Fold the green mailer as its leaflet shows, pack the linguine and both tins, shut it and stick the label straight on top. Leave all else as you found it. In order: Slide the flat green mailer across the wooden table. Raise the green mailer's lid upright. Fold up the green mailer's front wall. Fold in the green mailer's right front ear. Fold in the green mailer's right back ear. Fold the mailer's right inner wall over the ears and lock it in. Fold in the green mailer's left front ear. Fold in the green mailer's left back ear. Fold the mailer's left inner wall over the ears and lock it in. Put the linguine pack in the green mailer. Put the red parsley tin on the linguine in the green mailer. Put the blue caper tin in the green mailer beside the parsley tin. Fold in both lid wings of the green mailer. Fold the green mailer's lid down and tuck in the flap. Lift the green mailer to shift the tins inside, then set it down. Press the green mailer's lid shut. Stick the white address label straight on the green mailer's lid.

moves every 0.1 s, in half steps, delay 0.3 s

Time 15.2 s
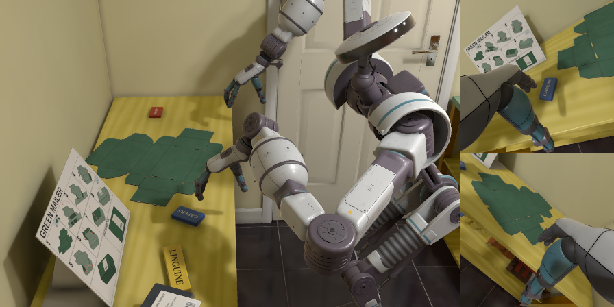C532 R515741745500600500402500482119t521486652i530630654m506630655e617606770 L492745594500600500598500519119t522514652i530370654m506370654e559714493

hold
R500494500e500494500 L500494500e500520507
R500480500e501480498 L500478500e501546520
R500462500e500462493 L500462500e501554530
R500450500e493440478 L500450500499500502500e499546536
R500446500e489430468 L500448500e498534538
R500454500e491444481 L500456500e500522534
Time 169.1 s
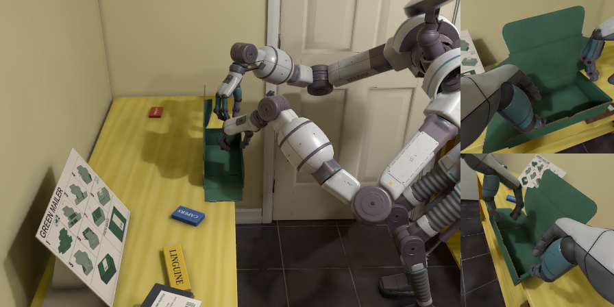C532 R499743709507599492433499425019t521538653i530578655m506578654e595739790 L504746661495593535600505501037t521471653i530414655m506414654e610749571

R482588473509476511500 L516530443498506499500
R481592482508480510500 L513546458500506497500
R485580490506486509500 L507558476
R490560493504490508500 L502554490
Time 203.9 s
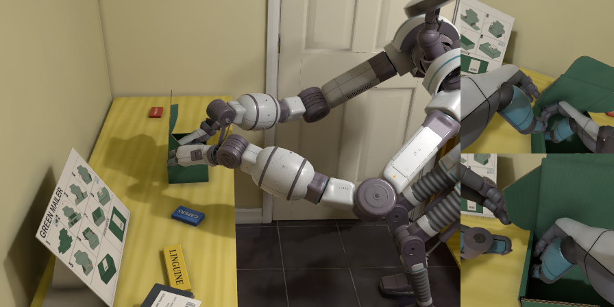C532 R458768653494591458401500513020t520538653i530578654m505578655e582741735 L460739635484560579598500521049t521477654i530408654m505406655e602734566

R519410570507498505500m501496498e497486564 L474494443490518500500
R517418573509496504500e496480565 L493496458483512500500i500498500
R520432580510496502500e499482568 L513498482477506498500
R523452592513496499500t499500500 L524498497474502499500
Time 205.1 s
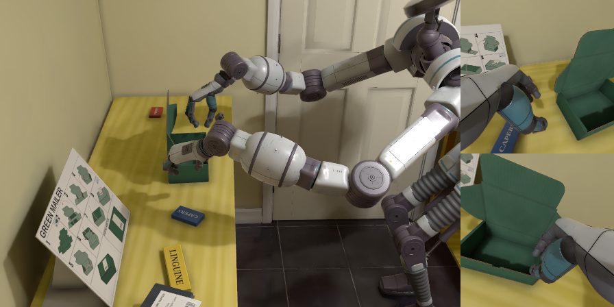C532 R473742707496598482400497503020t521538653i529578654m506579655e587736777 L463739619499589546600500502050t521477654i530407654m505406655e597718561

R515494562511496495500 L524498500474502499500e501480488
R509496536 L516500502483502500500e500482490
L506502499e497492498
hold
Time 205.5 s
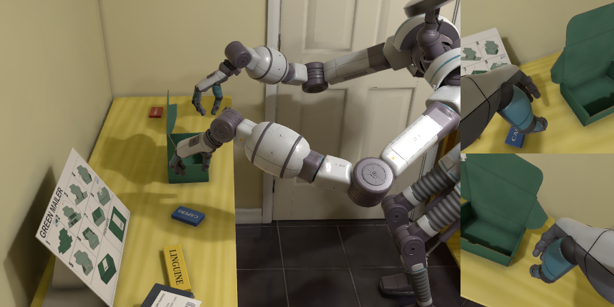C532 R477740725499600492400499500020t521538653i529578654m506579655e591733788 L469739619500596527600500501050t521477654i530407654m505406655e598714558

hold
hold
R502500501 L502500501
R502500504 L502500504 B501501500
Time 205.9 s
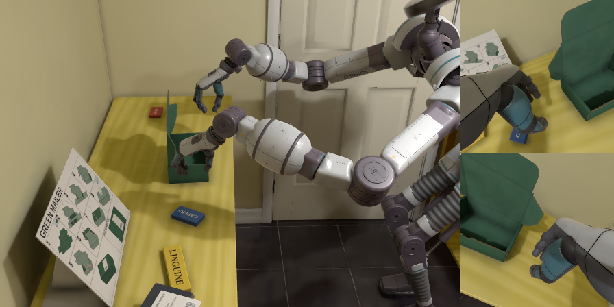C532 R478739726500600493400500499020t521538653i529578654m506579655e591733789 L470739618500597524600500501050t521477654i530407654m505406655e598713558

R504500505 L504500505 B502502500
R505502506 L504500508 B503503501
R506502509 L506502509 B503503501
R508500513 L508500510 B504504501
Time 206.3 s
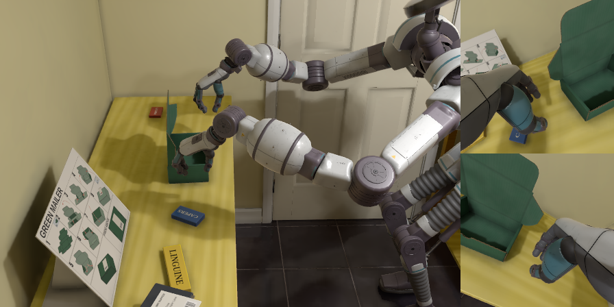C532 R478739727500600493400500499020t521538653i529578654m506579655e591733789 L470739619500597524600500501050t521477654i530407654m505406655e597714557

R511500515 L510500514 B505505501
R511502515 L508500516 B506506501
R511502515 L510502517500502497500 B506506501
R515500518 L512502518 B507507501
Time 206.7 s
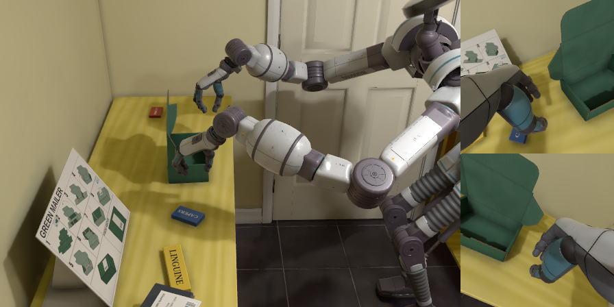C532 R478739727500600493400500499020t521538653i529578654m506579655e591734790 L470739619499597524600500501050t521477654i530407654m505406655e597714555

R517500522 L514500522 B507508502
R517500524 L515500523 B508509502
R518500523500502500500 L515500523 B508509502
R520500524 L515500523500502500500 B509509502
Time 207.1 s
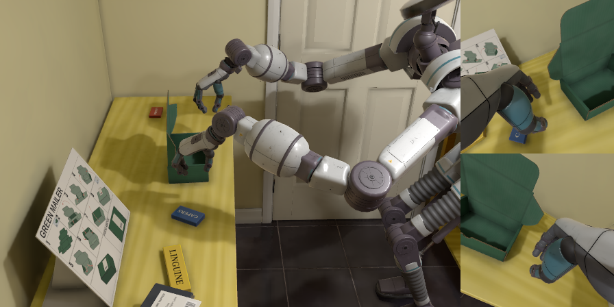C532 R478739727500600493400500499020t521538653i529578654m506579655e590734790 L470739619501597524600499501050t521477654i530407654m505406655e594715552

R520500527 L518502527 B510510502
R521500529 L518500530 B511510502
R521500529 L518502530 B511511502
R523502531501502498500 L518500530 B511511502
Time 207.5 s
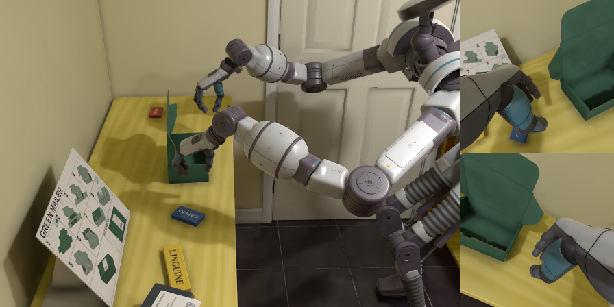C532 R478739726500600493400499499020t521538653i529578654m506579655e590735790 L470739619500597524600500500050t521477654i530407654m505406655e592716547

R524500529e523496531 L520500531500502500500e501498498 B511512502
R524500532 L521498532 B511512502
R526500533 L521498532 B511512503
R526500533 L522500535 B512512503
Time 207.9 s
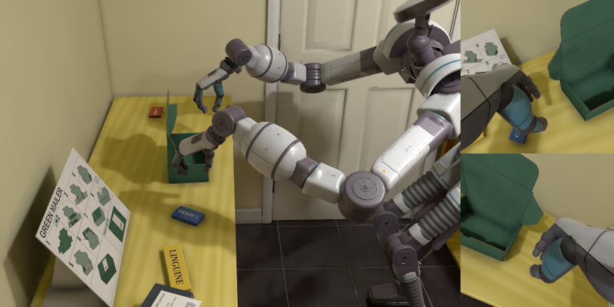C532 R478739727500600493400500499020t521538653i529578654m506579655e589736790 L470740619500597524600500500050t521477654i530407654m505406655e588717542

R525500534500502500500 L520502534501502498500 B512512503
R525500534 L520502534 B512513502
R526500533 L522500535 B512513502
R526498533 L525498534 B513513502
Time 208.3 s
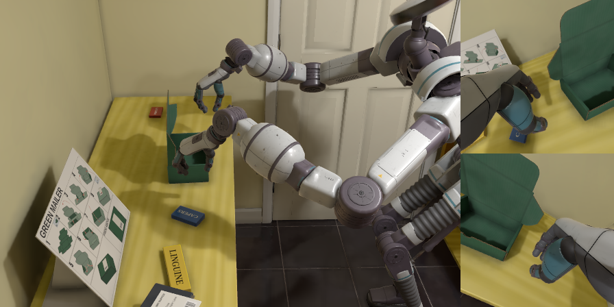C532 R478739727500600493400500499020t521538653i529578654m506579655e590735791 L470739619500597524600500500050t521477654i530407654m505406655e584718537

R526502533 L523500533500502500500 B512512503
R525500534498502499500 L520502534 B512512503
R526500533 L520502534 B512512502
R526500533 L521500532 B512512502
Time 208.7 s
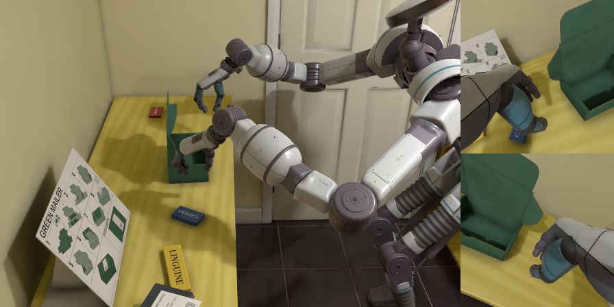C532 R478739727500600493400499499020t521538653i529578654m506579655e590735791 L470739619500597524600500500050t521477654i530407654m505406655e579719532

R524500532 L520500531500502500500e495498504 B511512502
R523500531501502498500 L520500531 B511512503
R524500529 L521498529 B511511502
R522500528 L519500528 B511511502
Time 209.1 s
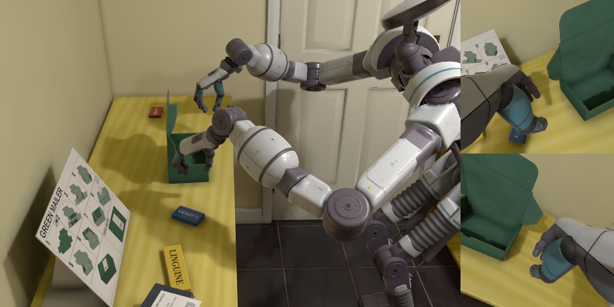C532 R478739727500600493400500499020t521538653i529578654m506579655e591734791 L470740619500597524600500500050t521477654i530407654m505406655e575720527

R521500529 L516500529 B510510502
R520500527 L516500526500502500500 B509510502
R520500524e527486524 L517500524 B509509502
R518500523500502500500 L517500524 B508509502
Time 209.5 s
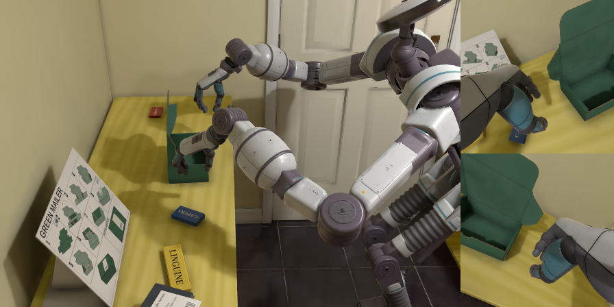C532 R478739727500600493400500499020t521538653i529578654m506579655e591733790 L470739619500597524600500501050t521477654i530407654m505406655e570721523

R515500523 L514500522 B508508502
R515502520 L512500521 B507507501
R515498518 L512498518 B507507501
R513500516 L512500518 B506506501
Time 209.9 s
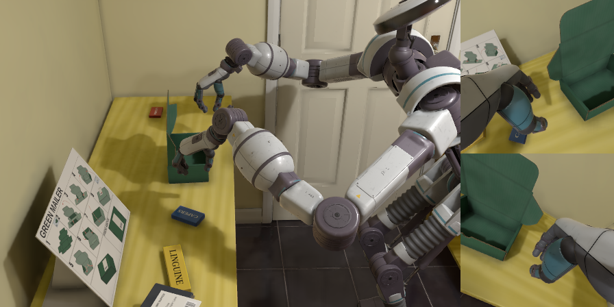C532 R478739727500600493400500500020t521538653i529578654m506579655e593731790 L470739619500597524600500500050t521477654i530407654m505406655e567722520

R510498514 L510500514 B505505501
R509500511 L506500512 B504505501
R509502511 L506500512500502500500 B504504501
R507500507 L506500509 B503503501
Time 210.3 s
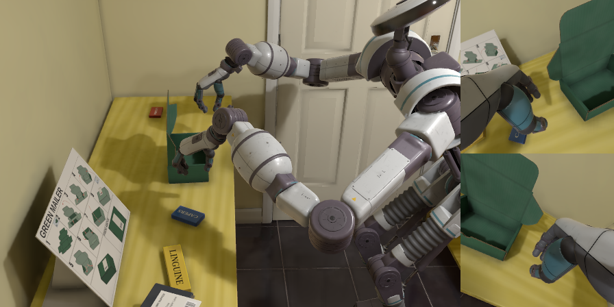C532 R478739727500600493400500499020t521538653i529578654m506579655e594729790 L470739619500597524600500501050t521477654i530407654m505406655e564723519

R505500506 L504500505 B502502501
R504500505 L502498504 B502502500
hold
hold
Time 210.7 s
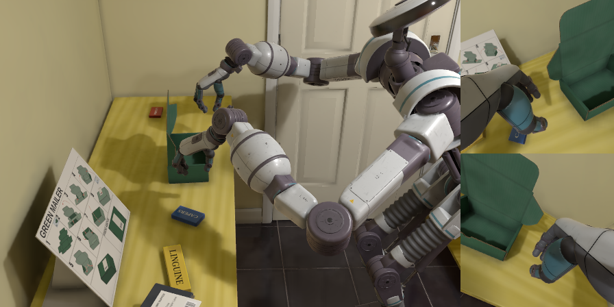C532 R479739727500600493400500499020t521538653i529578654m506579655e594728790 L470740619500597524600500500050t521477654i530407654m505406655e563723517

L500502500
hold
hold
hold
hold
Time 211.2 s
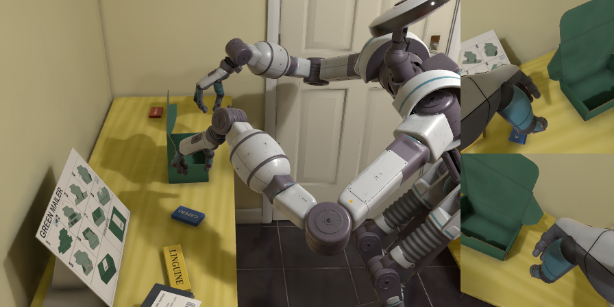C532 R479739727500600493400500499020t521538653i529578654m506579655e594728790 L470739619500597524600500500050t521477654i530407654m505406655e563723517

Lt500506501i499493502m501508496
Lt500518501i496483502m501523481
Lt500525501i493472500m502536459
Lt501527499i493473497m502531451
Lt500522497i495482497m502516459
Li498491497m501504482
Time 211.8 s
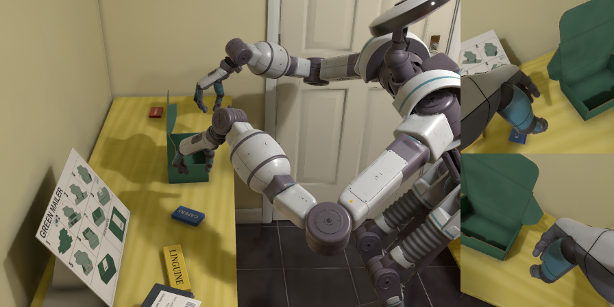C532 R479739727500600493400500499020t521538653i529578654m506579655e594728790 L470739619500597524600500500058t521487655i528395657m506423643e563723517

Lm501501493
Lm500500496
hold
hold
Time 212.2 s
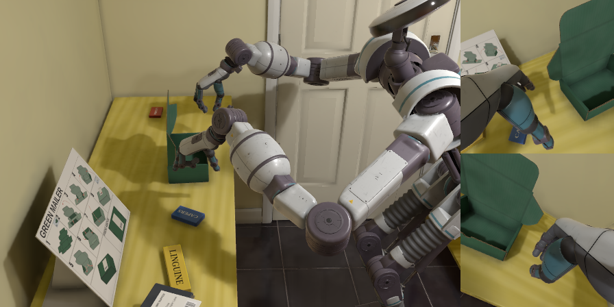C532 R479739727500600493400500499020t521538653i529578654m506579655e594728790 L470739619500597524600500500083t521513652i522373654m508446597e563723517

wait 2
Rt500499500i500502501
Rt500491502i499512503m500492494
Rt500474503i497527503m501478475
Rt501462501i494542499m502477456
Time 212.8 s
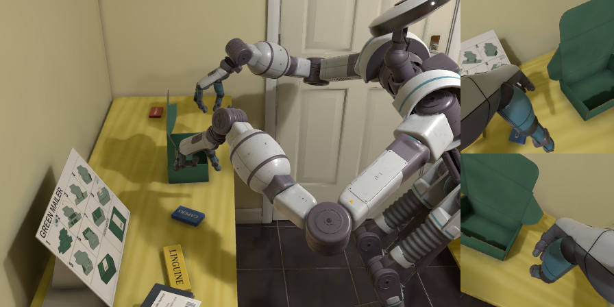C532 R479739727500600493400500499021t521537653i529579655m506579655e594728790 L470739619500597524600500500083t521514652i522375654m508446593e563723517

Rt501461498i493535497m501484453
Rt500472496i494527495m500498467
Rt500484497m501500482
Rt500493498m501500491
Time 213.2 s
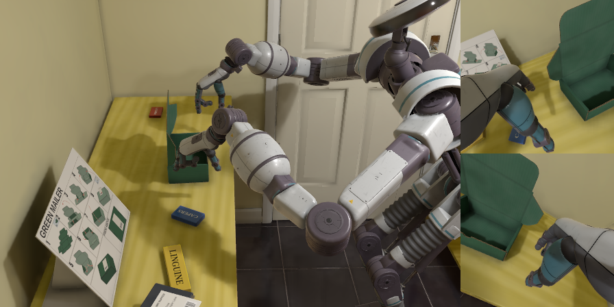C532 R479739727500600493400500499063t522503655i525618656m507554612e594728790 L470739619500597524600500500083t521514652i522375654m508446593e563723517

Rt500497499m501499495
hold
hold
hold
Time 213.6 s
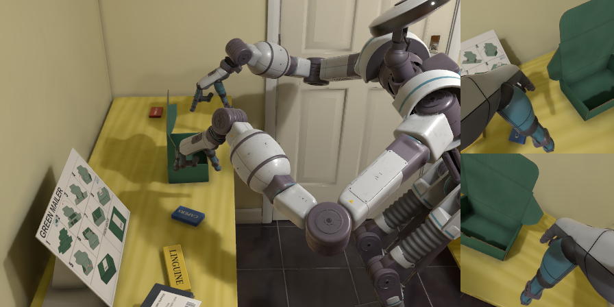C532 R479739727500600493400500499085t522487652i522629653m508554594e594728790 L470739619500597524600500500083t521514652i522375654m508446593e563723517

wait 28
R479502519t500507502i499498501 L495502472497498500500t500493501i500503500
R454504541t500511502i499495502 L491504440496496499500t500489501i500506500
R432506558503500500500t500514501i499492501 L485506414494492498500t500487501i500509500
R422508565t500512500i500490501 L484508401491492499500t500488500i500508499e531482456
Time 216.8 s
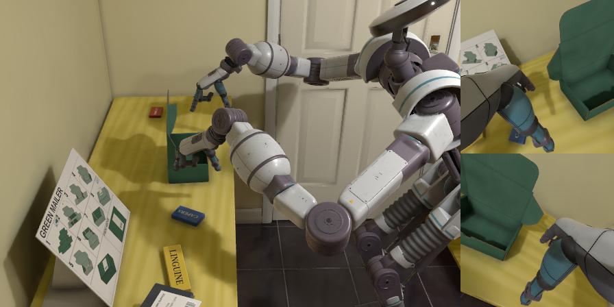C532 R476740730501600493400500499082t521489653i522628653m509554593e594728790 L469740615500597523600500501078t522510653i522379655m508446593e563723516

R419510570503500502500t500509499i500490500 L483510395491492499500t499494500i499503499e532480454
R418508572503500502500t500504500i500493499 L483508395491490499500t499494500i499503500e533480457
R418508572503500502500t500505500i500493499 L483508395491490499500t500496500e532482461
R418508572503500502500i500496500 L484506394490492500500t500492501i500507501m500500498e531482463
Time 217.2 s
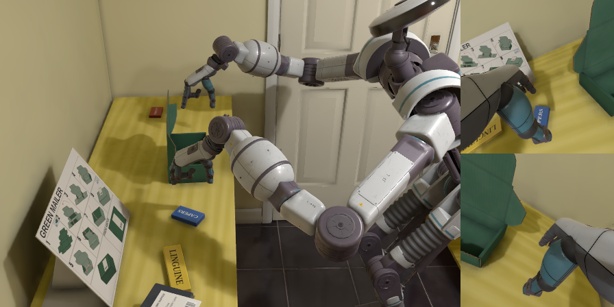C532 R462741742501600494400501499062t522503653i521616655m509554593e586727786 L466741597499598518600499506061t522498653i522387655m508446593e570720507

R418510572506500502500i500495500 L484510394490492498500t500499500i500499500m500499500e530484465
R419508570t500506500i500495500m500500499 L483508395491490499500t500501500i500501500e529486469
R418506572503500502500t500501500i500499500m499500500 L483506395491490499500m500500501e527484472
R418508572505500503500t500503500i500498500m500499500 L483508395490492500500e526484474
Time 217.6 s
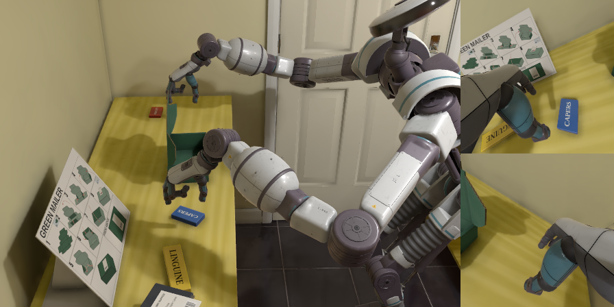C532 R444743757501600496400501498054t522508653i521610655m509554593e576725780 L463743574500599511599499513053t521492654i521391655m508446592e576716499

R418512572t500498500i500501500m500500501 L483510395490492500500e523486477
R420516568505500503500 L484514398491492499500e521488481
R431534559 L486534412491492499500
R446554545506500502500 L488554433493494500500
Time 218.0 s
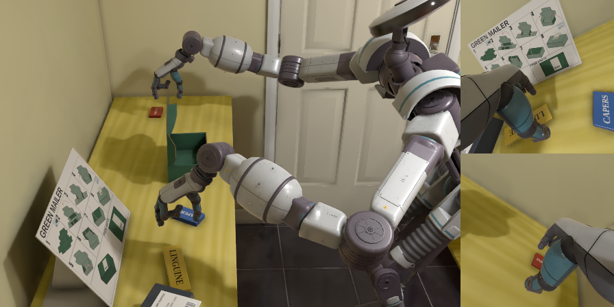C532 R427745772501600498400501498050t522510653i521607655m508554593e562719771 L459745551500600505598499519057t521494653i521390655m508446593e582713494

R469560527 L494562464
R489552509 L498552489
R499532502 L502530501
hold
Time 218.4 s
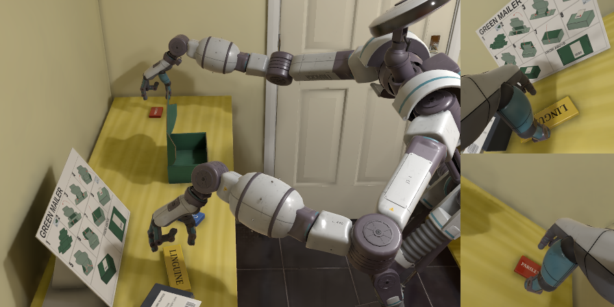C532 R415756782501600499400501497052t522509653i521607655m508554593e550713761 L457756536501600500597499523057t521495653i521390655m508446593e586714492

hold
hold
hold
hold
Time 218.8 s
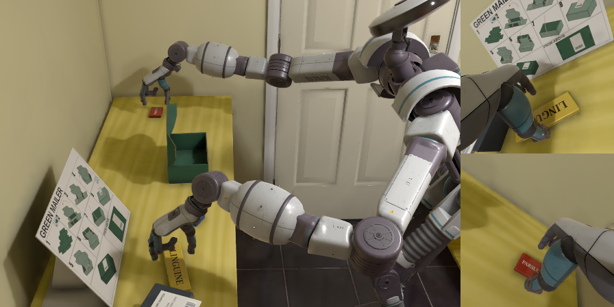C532 R416758782500600500400500497052t522509653i521607655m508554593e551715761 L457758537500600500597500523057t521495653i521390655m508446593e586716492

hold
L502498501
hold
hold
hold
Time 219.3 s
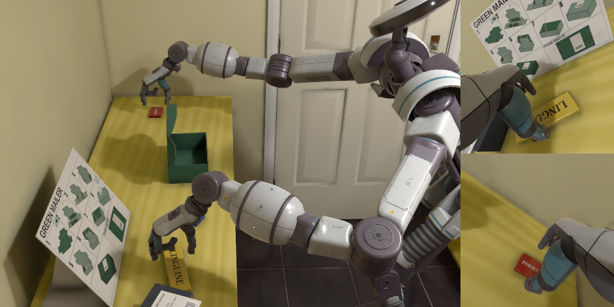C532 R415758782500600500400500497052t522509653i521607655m508554593e551715761 L457758537500600500597500523057t521495653i521390655m508446593e586716492

R497518508500504500500t500504500i500497500 L503518492t500496500i500502500
R494538515500508500500t500505500i500495500 L505538486500498500500t500495500i500503500
R494548513500508500500 L504550488t500495500e512510496
R495546507t500504500i500495500 L500548493t500495500i500503500
R499540502500502500500t500504500i500495500 L501538496t500495500i500503500
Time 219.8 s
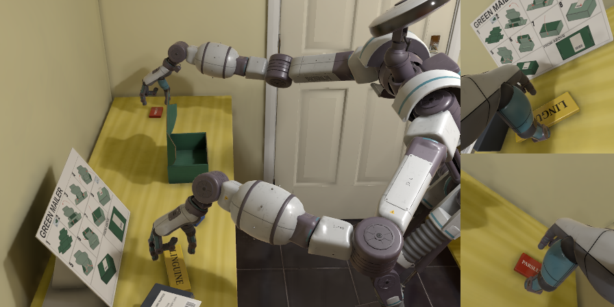C532 R415762784500600500400500500048t522511653i521605655m508554593e550715760 L458761535500600500597500524053t521492653i521391655m508446593e588717492

R500530500i500495500 L500528500i500503500
R500514500t500504500i500495500 L502514501t500496500i500503500
Rt499504500i500495500 L502508501t500496500i500504500
Ri500495500 Lt500496500i500504500
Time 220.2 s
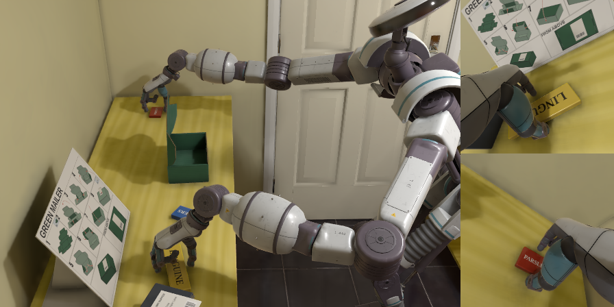C532 R414770785500600500400500502041t522516653i521599655m508554593e550717758 L458770534500600500597500524046t521486653i521395655m508446593e589719492

Rt499504500i500495500 Lt500496500
Rt500504500i501495500 Lt500496500i501504500
Rt500504500i501495500 Lt500496500
Rt500505500i500495500 Lt500496500i501504500
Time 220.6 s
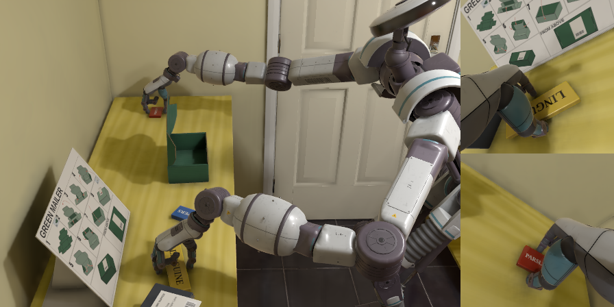C532 R414770785500600500400500502035t521519653i522594655m508554593e549717758 L458770534500600500597500524042t521483653i521396655m508446593e589720492

Ri500495500 Li500505500
Rt500505500i500495500 Lt500496500
Rt501503499m500500499 Li500505500
Rt501509499i501491499m500500496 Lt500496500i500505500
Rt501514498i502486497
Ri502485497m500500496 Li500505500
Rt500515498i502484497m500500496 Lt500496500i501505500
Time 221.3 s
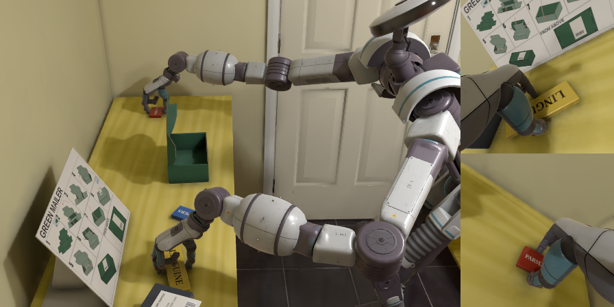C532 R414770785500600500400500502032t521521653i522592655m508554593e550717758 L458770534500600500597500524039t521481653i521399655m508446593e589720492

Rm500500496 Li501505500
Rm500500496 Lt500496500i500505500
Rt501515498m500500496 Lt500496500i500505500
L500504500t500496500i500505500
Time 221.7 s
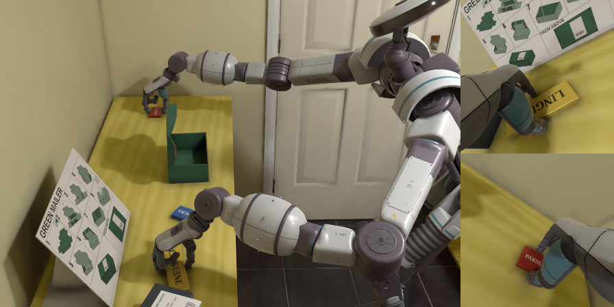C532 R414770785500600500400500502030t521522653i522591655m509555587e549717758 L458770534500600500597500524036t521480653i521401655m508446593e589720492

Rm500500496 L500500500t501495500i501505500
Lt501501500i501506500
Rm500500497 Lt501497499i501504499m500500499
Rm500501498 Lt500491499i501509499m500500497
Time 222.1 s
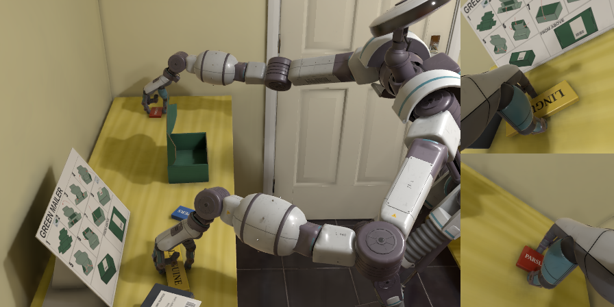C532 R414770785500600500400500502030t521522653i522591655m509555583e549717758 L458770534500600500597500524032t521478654i521404655m508446593e589719492

Lt500484497i501512498m500501496
Li501513498m500500496
Lt501485497i502515498m500500496
R502504501 L498494499m500500496
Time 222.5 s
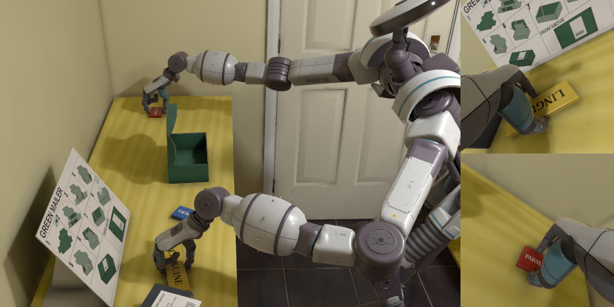C532 R414770785500600500400500502031t521522653i522591655m509555579e549717758 L458770534500600500597500524030t521476653i522406654m508446590e589719492

R502490501 L498470499m500500496
R500472500 L499440502m500500496
R499452502 L501410506
R502438501 L504398515m500500496e485462494
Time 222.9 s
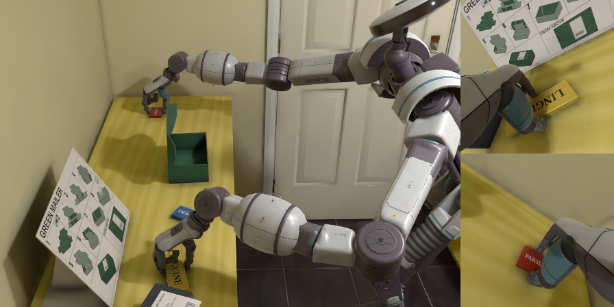C532 R414770785500600500400500502031t521522653i522591655m509556579e550717758 L458769534500600500597500524029t521475653i522406655m508446586e589719492

R503432500 L509410543500502500500e480468501
R505432496 L516438575498506499500e475484512
R514434490 L520470600498508499500m500499498e471502521
R529444484498498499500 L523490609500506500500e469512527
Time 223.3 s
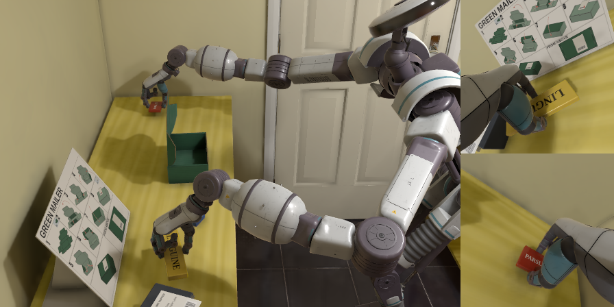C532 R414760785500600500400500502031t521522653i522591655m509556579e550714760 L458750537500600500597500524029t521475653i522406655m508446582e586712491

R546462473498496499500 L524498612500506500500e466514530
R556476469 L524498612501508498500e464514533
R563492463500496500500e561532548 L525500611501508498500e462516537
R561498462498496499500e561526545 L522500611500506500500e461516541
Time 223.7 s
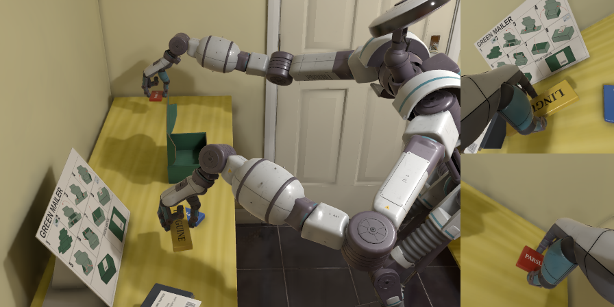C532 R419747782500600500400500502031t521522653i522591655m509556579e556715767 L463745557499600500598501519030t521475653i522406655m508445579e580714496

R561502462498496499500 L522500611500506500500e458514546
R561504462497496498500 L522500611501508498500e455514549
R564502462497496498500 L525498611501508498500e456514552
R564502462498496499500 L525500611500506500500e454514558
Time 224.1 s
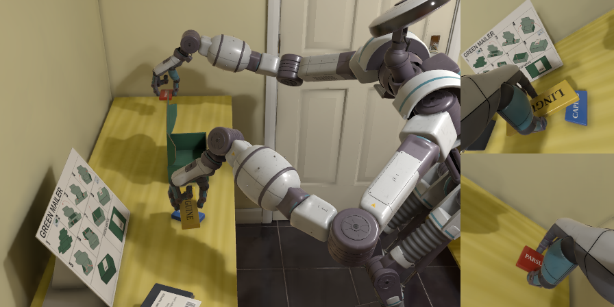C532 R431744774499600501400499499031t521522653i522591655m509556579e569721777 L468745581499600500599501514030t521475653i522406655m508445579e571717505

R563500463498496499500 L519498611500506500500e452512564
R563500463 L514500612e449512572
R561502462497496498500 L504500613500504500500e447508578
R561502462 L497500613e447506585
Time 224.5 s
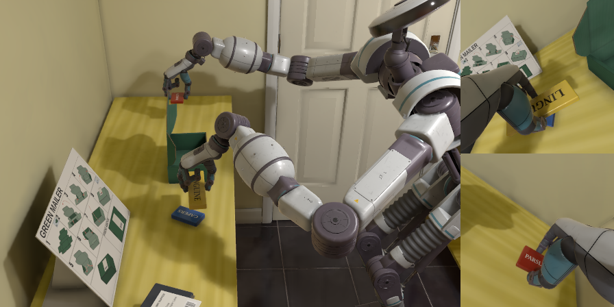C532 R445745766499600501400499497031t521522653i522591655m509556579e580724784 L473745605500600500600500510030t521475653i522406655m508445579e562720517

R555500468498496499500 L494498613e450504592
R547502472 L491498614e453502594
R538502478498498499500 L489498612e456498597
R530502482498498499500 L489500612e461498597
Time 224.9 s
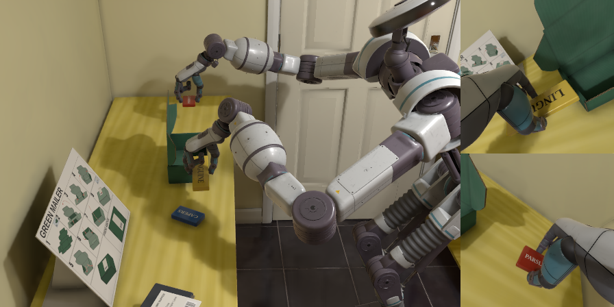C532 R457745759500600500400500495031t521522653i522591655m509556579e590724790 L473745629500600500600500507030t521475653i522406655m508445579e551722534

R517500490 L491500614e464496600
L489500612e469494600
L486500610e473490598
R500500500 L481502599e479488593
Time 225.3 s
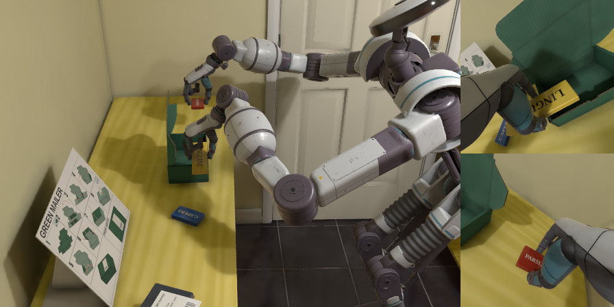C532 R465745754500600500400500493031t521522653i522591655m509556579e595724792 L471745656501600500600499507030t521475653i522406655m508445579e542721556

L471510565
L462512530
L472510505
hold
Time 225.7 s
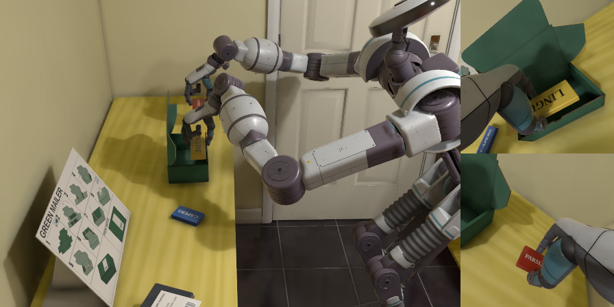C532 R465745754500600500400500493031t521522653i522591655m509556579e595724792 L468745675501600500600499507030t521475653i522406655m508445579e537719575

hold
hold
hold
hold
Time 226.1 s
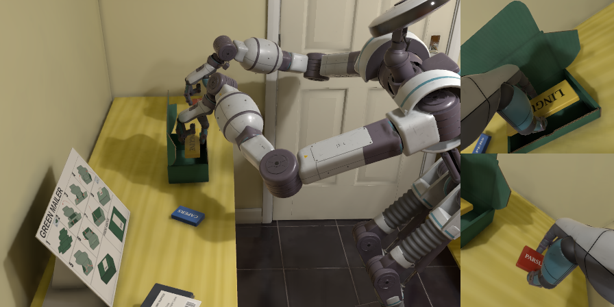C532 R465745754500600500400500493031t521522653i522591655m509556579e595724792 L463747677500600500600500507030t521475653i522406655m508445579e537719576

R500498500
hold
hold
hold
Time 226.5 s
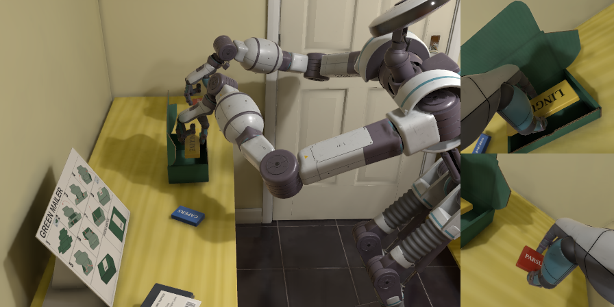C532 R465745754500600500400500493031t521522653i522591655m509556579e595724792 L463747677500600500600500507030t521475653i522406655m508445579e537719576

Rt500515497m500500499 L492518501
L484536501
L483550500
L483550500500498500500e505516506
